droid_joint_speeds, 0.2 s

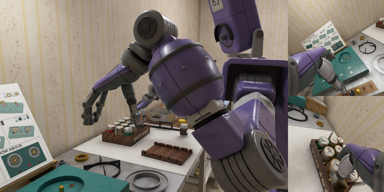R joints 107 54 -92 84 88 -43 -4, 605 -237 916, 0 0 -100, 83 55 0, 25, tips 16 19 124, 15 73 125, 6 45 63, -11 43 55. L joints 29 71 46 117 80 -106 13, 369 442 1146, 0 0 -100, -100 0 0, 96, tips 15 12 123, 21 -106 124, 4 -106 125, -13 -107 122. Torso joints 432. Base. Camera 124 882 1292, 36 -92 -17, -93 -36 -1

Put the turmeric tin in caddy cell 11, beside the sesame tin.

[0.00, 0.00, 0.00, 0.00, 0.00, 0.00, 0.00, 0.88, -0.005, -0.078, 0.019, -0.005, 0.075, 0.019, 0.000, 0.000, 0.000, 0.000, 0.000, 0.000, 0.00, 0.00, 0.00, 0.00, 0.00, 0.00, 0.00, 0.00, 0.000, 0.000, 0.000, 0.000, 0.000, 0.000, 0.000, 0.000, 0.000, 0.000, 0.000, 0.000, 0.000, 0.000, 0.000, 0.00]
